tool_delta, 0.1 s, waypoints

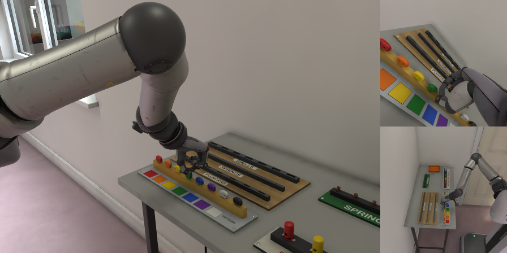R -16 437 784, 0 100 0, 82 0 57, 0, tips 14 34 90, 16 42 92, 6 37 57, -9 35 50. Base. Camera 1265, -2 38 93, 100 5 0

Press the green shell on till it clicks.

R512499509499500500500t501502499i500497499m500500501r500500500 B500500500
